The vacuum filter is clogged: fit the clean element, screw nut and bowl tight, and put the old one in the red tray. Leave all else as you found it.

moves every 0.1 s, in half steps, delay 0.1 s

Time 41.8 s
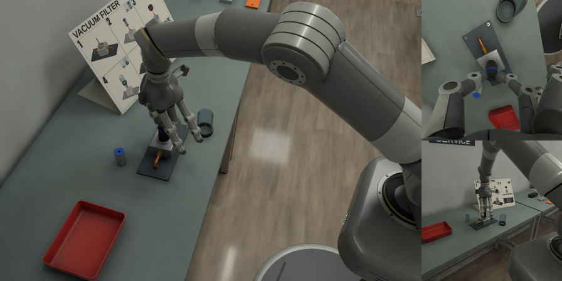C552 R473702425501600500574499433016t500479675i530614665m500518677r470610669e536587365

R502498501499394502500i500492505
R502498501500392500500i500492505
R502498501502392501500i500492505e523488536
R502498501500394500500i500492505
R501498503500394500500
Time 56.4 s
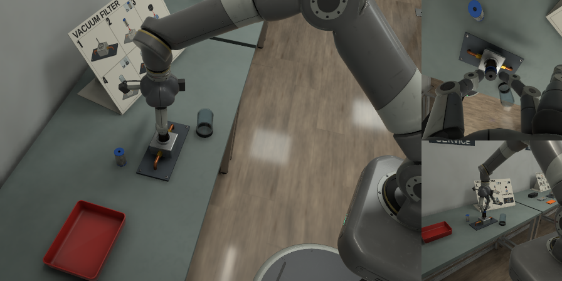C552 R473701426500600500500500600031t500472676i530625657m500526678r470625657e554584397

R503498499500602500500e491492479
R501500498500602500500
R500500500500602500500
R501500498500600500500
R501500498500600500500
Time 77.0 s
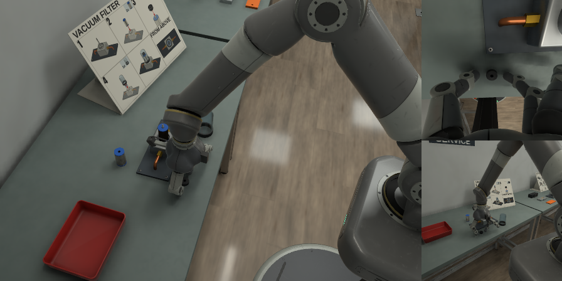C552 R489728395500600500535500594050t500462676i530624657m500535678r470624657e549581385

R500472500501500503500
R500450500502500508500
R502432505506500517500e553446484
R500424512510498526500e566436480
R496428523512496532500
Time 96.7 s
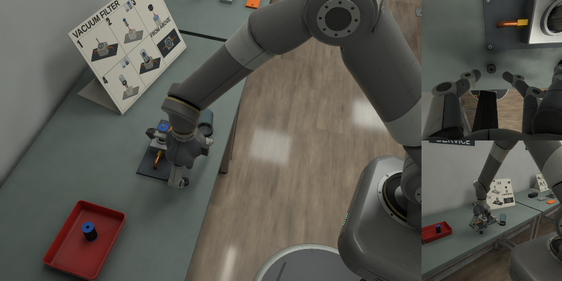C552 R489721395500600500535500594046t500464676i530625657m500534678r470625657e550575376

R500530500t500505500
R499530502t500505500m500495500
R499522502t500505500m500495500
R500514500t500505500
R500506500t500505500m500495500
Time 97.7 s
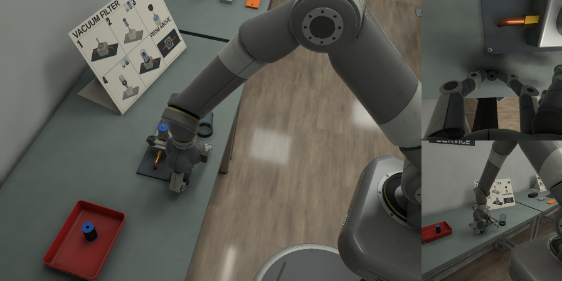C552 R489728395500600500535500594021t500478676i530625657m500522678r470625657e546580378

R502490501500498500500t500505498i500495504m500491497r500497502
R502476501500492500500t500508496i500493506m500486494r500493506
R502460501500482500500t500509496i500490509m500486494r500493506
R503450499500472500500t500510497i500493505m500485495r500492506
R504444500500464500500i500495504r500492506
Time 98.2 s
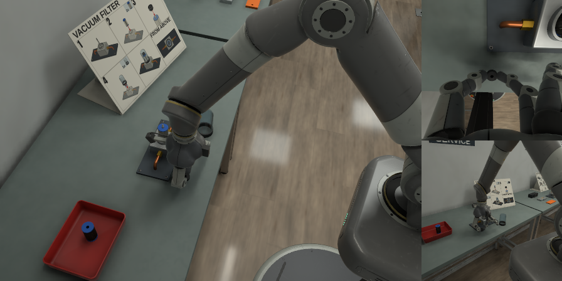C552 R490722395500600500526500596018t500479675i530614666m500520677r470618663e549577378

R508444502500462500500i500494504r500492506
R511444504500464500500t500509497i500493504r500492505
R515446506498464499500i500495503r500492505
R519454506498466499500i500495503r500493504
R525462509501470498500i500495503r500493504
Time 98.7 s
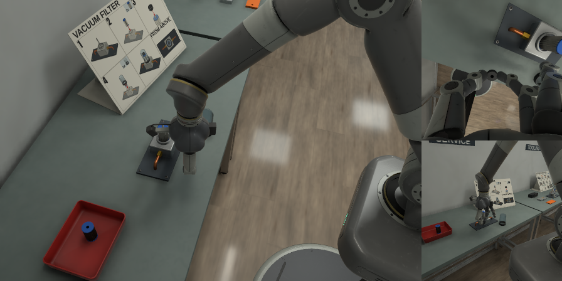C552 R493707396499600500491500600018t500479676i530605671m500521678r470606671e559568378

R526470510501474498500
R524476511498476499500
R515482518498480499500r500497501e524492515
R506484522500482500500
R494482527500478500500i500499500r500497501
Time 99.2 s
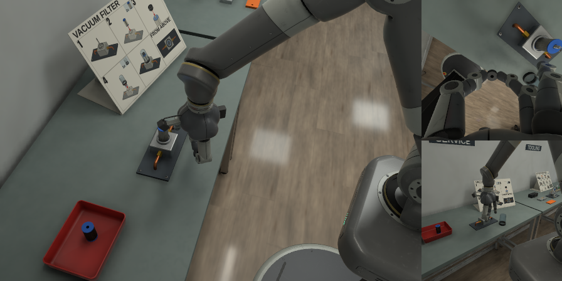C552 R498699400499600500468500595018t500479676i530601674m500521678r470598675e568563379

R483480530499472497500r500497501
R472482537499468497500
R463484541500466500500i500497501r500498501
R460486539500464500500
R459486537500464500500i500496501
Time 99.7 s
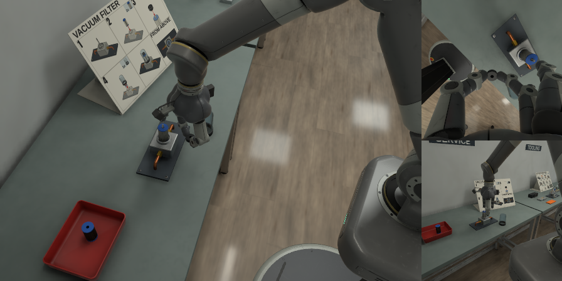C552 R492694409500600500442500582018t500479676i530598675m500521678r470595676e567566384

R457488536500464500500
R456488537502464501500
R456490537501464503500
R457494536499464502500
R461500533500466500500
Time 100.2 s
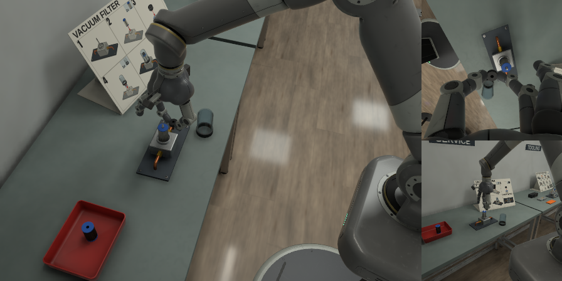C552 R480691419500600500418500557018t500479676i530595676m500521678r470595676e562573391

R466504529502472501500
R475510520502478501500
R485514515500482500500
R491518509500486500500
R496518503502490501500
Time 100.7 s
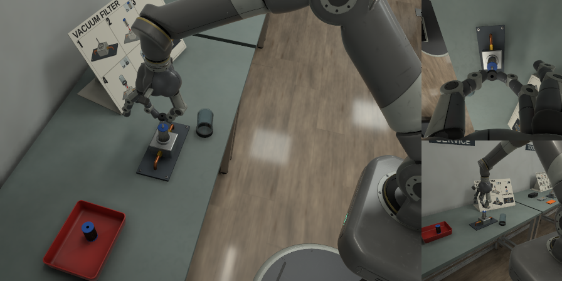C552 R473694425501600499407501536018t500479676i530595676m500521678r470595676e557581397

R497510501
R500504500
hold
hold
hold
R502506497
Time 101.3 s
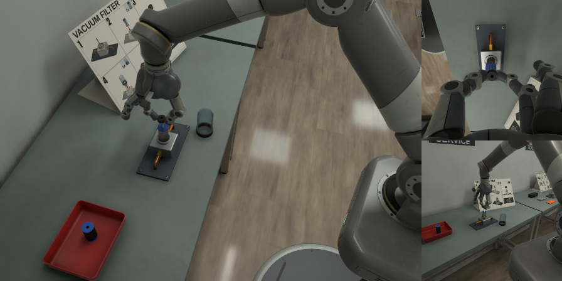C552 R472696426500600500406500533018t500479676i530595676m500521678r470595676e556582397

R504512497500498500500
R504512497
R503510499
R500510500
R500508500
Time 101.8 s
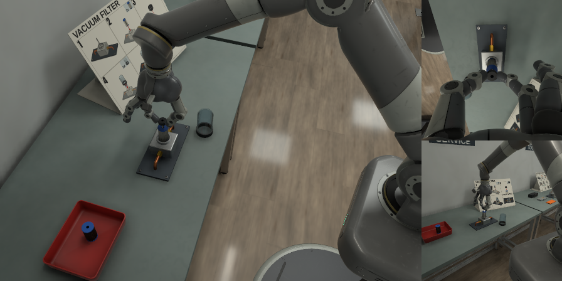C552 R473698425500600500405500532018t500479676i530595676m500521678r470595676e556583398

R500506500
R500504500
R500502500
hold
hold
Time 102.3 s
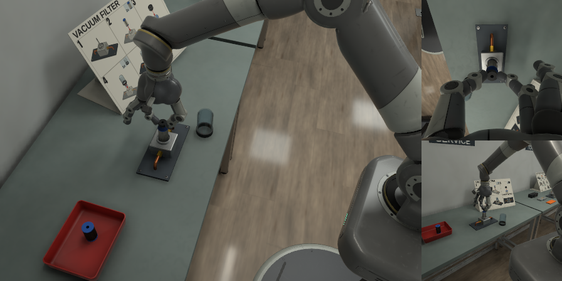C552 R473700425500600500405500532018t500479676i530595676m500521678r470595676e555583398

hold
R500504500t500511496m500481493
R500508500500508500500i500500501
R500508500500544500500m500480492e496502500
R500502500500580500500t500512496e492498489
R500502500499598502500
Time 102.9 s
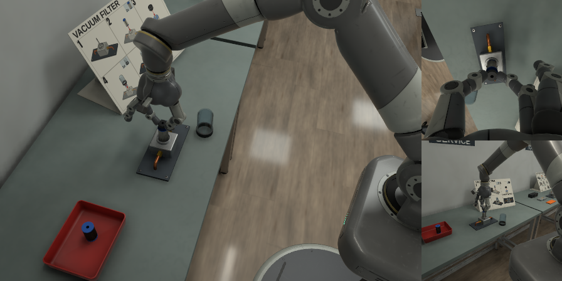C552 R473701425500600500415500553017t500479676i530595676m500520678r470595676e555584398

R498502499500602500500
R500502500498602499500
R500502500500602500500
R500502500500602500500
R500502500500600500500
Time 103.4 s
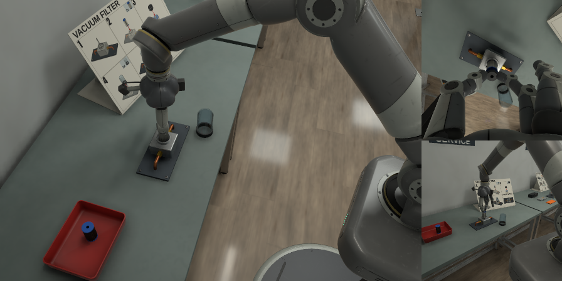C552 R472701425500600500495500600017t500479676i530595677m500520677r470595676e551582391

R500502500500600500500
R500502500500600500500
R500502500500600500500e487500479
R500502500500600500500
R500502500500602500500
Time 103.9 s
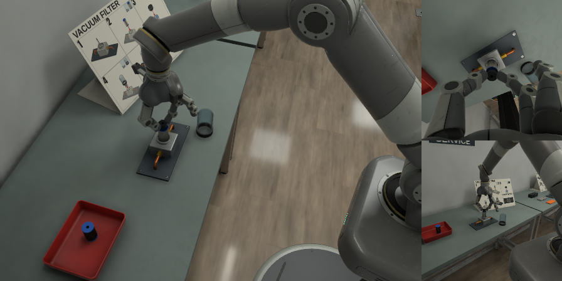C552 R472701426500600500579500561017t500479676i530595677m500520677r470595676e547582384

R500502500500602500500
R498502499500600500500
R500502500500600500500
R500502500500600500500e484506475
R500502500501594498500
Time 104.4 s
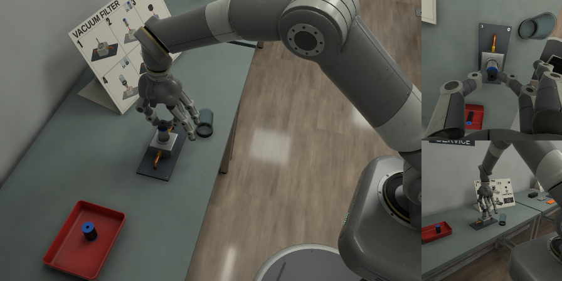C552 R473701426500600500595500469017t500479676i530595677m500520677r470595676e542583376

R499502502501558498500
R497502501500520500500
hold
hold
Rt500509497m500485495
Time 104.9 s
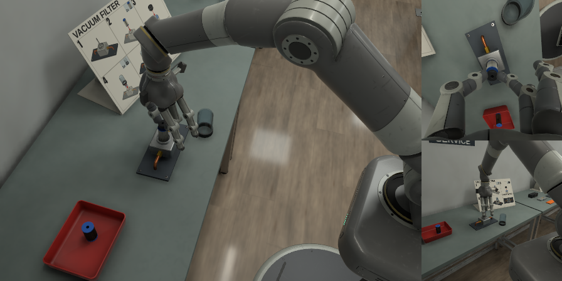C552 R473701426500600500578500437017t500480676i530595677m500520678r470595676e540584373

R498502499500496500500t500503499m500495499
R500502500500492500500t500499500m500501500
R500502500500482500500t500498500m500502500
R500502500500446500500t500497500m500503500
R500502500500412500500t500496500m500503500
R501500503500398500500t500494500i500514492m500504500r500515492
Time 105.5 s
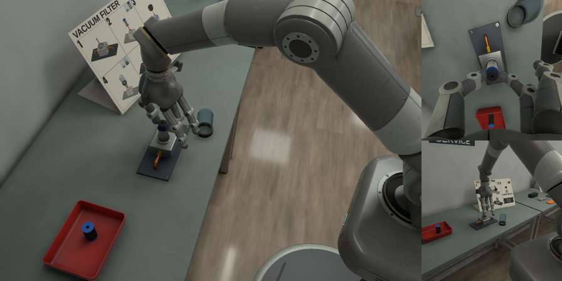C552 R472701426500600500589500454023t500477676i530595677m500523678r470595676e541583374

R502498501500394500500i500517491m500502500r500520489e522492535
R500498500499394502500t500497500i500519489r500523486
R499500502499396502500i500515490r500515489
R499500502500396500500i500508494r500510492
R500500500500396500500i500506495r500506495
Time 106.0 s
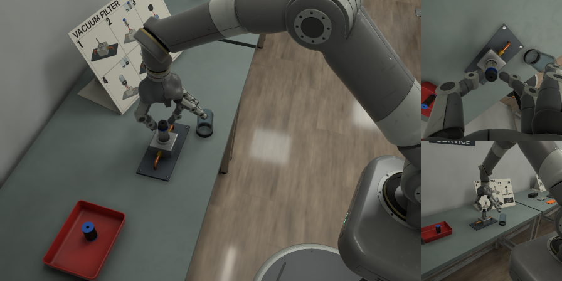C552 R473701426500600500587500550031t500472676i530616665m500526678r470618663e546582383

R500500500500396500500i500506495
R500498500500396500500r500501499
R500498500498396499500i500503497
R500500500498396499500e517508535
R499502502500398500500i500502498r500502498
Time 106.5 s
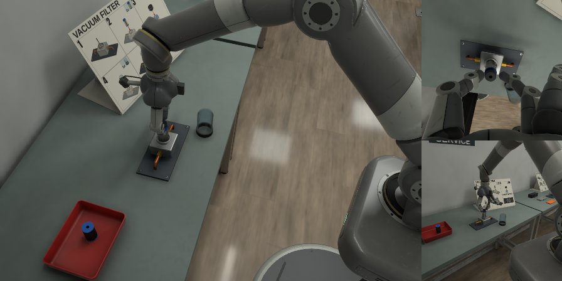C552 R472701426500600500504500600031t500472676i530623658m500526678r470623658e550582390

R500500500500396500500i500504497
R499500497500396500500
R498500499498396499500i500502498r500503497
R500500500498396499500
R500500500500396500500
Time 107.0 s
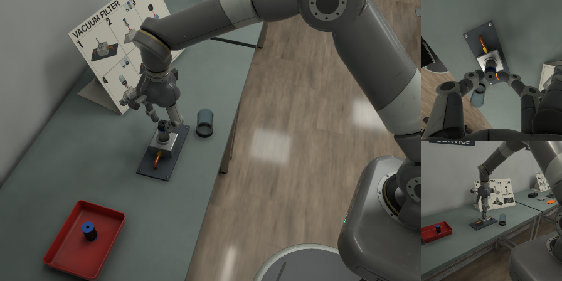C552 R472701426500600500418500557032t500471676i530625657m500526678r470623659e554584397

R501500498500396500500e515510527
R501500498500396500500
R501500498500396500500
R501500498500396500500
R501500498500396500500
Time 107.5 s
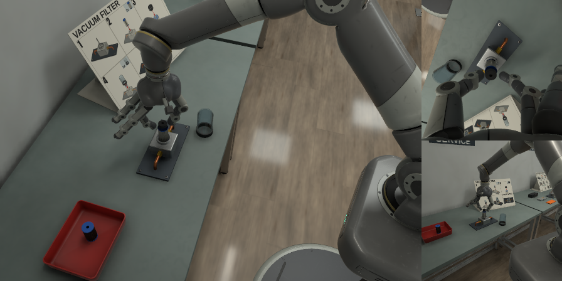C552 R472701426500600500408500461032t500471676i530625657m500526678r470622659e557587404

R501500498500396500500
R501500498500398500500e511514522
R502500501500402500500
R502500501500402500500
R500500500501400498500
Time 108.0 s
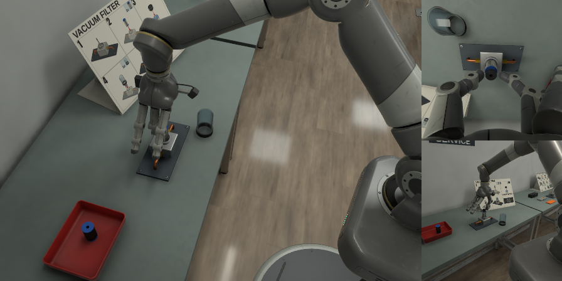C552 R472701425500600500481500402032t500471676i530625657m500526678r470622659e560590409

R501500498500400500500
R501500498500402500500e512516523
R502500501500432500500
R501500503500472500500
hold
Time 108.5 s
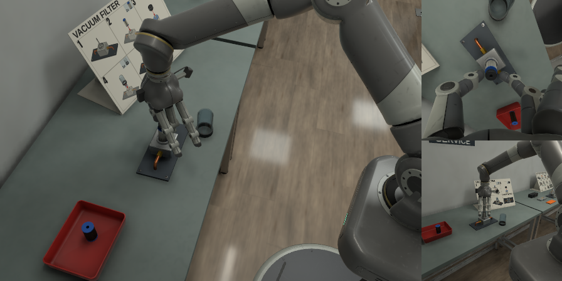C552 R473701425500600500563500422032t500471676i530625657m500526678r470622659e563593414

R499500497
hold
hold
Rt500506500m500495500r500502498
hold
Rm500495500
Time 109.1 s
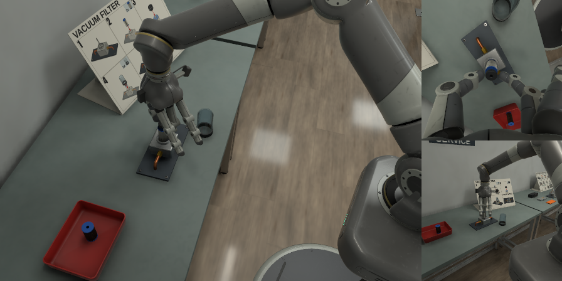C552 R473701425500600500565500424030t500472676i530625657m500525678r470622659e563593414

Rt500506500m500495500r500503497
Rt500500499m500495500
Rt500503499m500497499
Rt500515494i500495504m500479491r500501499
Rt500527488i500493506m500463480r500498502
R500500500500512500500t500533483i500493506m500455472r500494504
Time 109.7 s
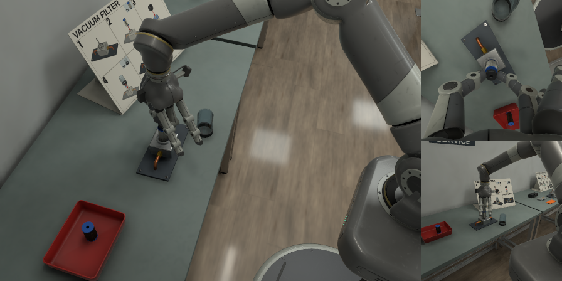C552 R473701425500600500565500424019t500477676i530624657m500519678r470620661e563593414

R500498500500552500500t500532484i500492506r500493505e499498497
R500498500500586500500i500492506r500492506
R500498500500598500500i500492506r500492505
R499498497500600500500i500492505r500492505
R498498499500600500500i500492505r500494504
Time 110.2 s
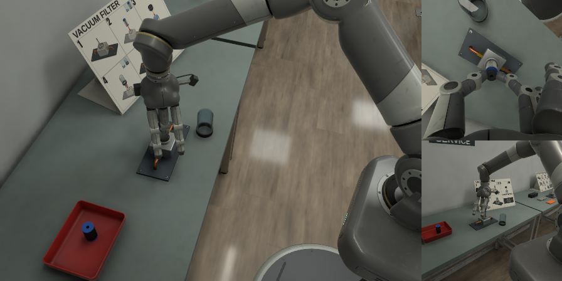C552 R473702425500600500515500401016t500479675i530612667m500518677r470610669e562592412

R498498499500600500500i500492505r500493504e492490486
R498498499500600500500i500492505
R498498499500598500500i500493503r500497501
R498498499500598500500i500496502r500497501
R498498499500600500500i500497501r500497501
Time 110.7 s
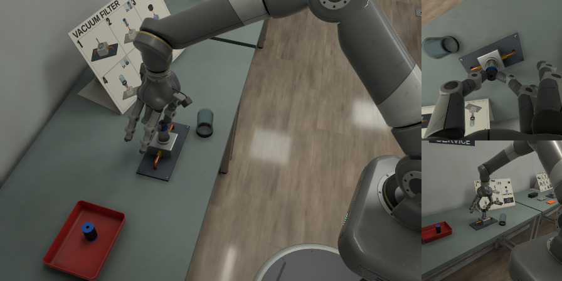C552 R473702425500600499428500431016t500479675i530600674m500518677r470600674e559589408

R498498499500602500500i500496501r500496502e492490482
R498498499501602498500i500497501r500496502
R497498501500604500500
R497498501502604501500
R497498501502604501500
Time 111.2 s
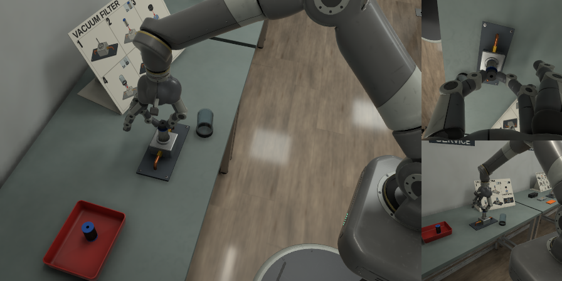C552 R473702426500600499402500522016t500479675i530595676m500518677r470596676e556586402

R497498501500604500500e490492481
R499498502500604500500
R499498502500606500500
R499498502500606500500
R499498502500604500500
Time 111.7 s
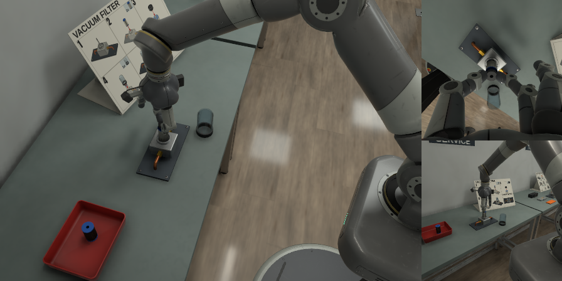C552 R473702426500600500466500594016t500479675i530595676m500518677r470595676e553583395

R499498502500604500500
R499498502502606501500e489494475
R499498502502606501500
R501498503500604500500
R502498501500604500500
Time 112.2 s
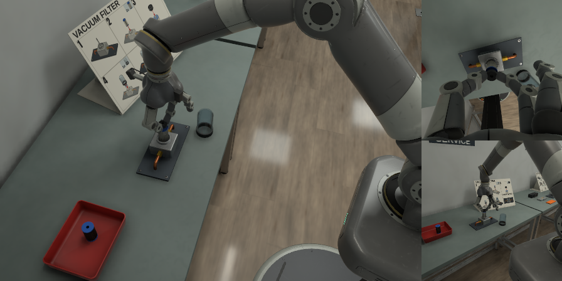C552 R473702425500600500562500579016t500479675i530595676m500518677r470595676e549582388

R500498500500604500500
R500498500500604500500
R500498500500604500500e485502473
R500498500501606498500
R500498500500604500500
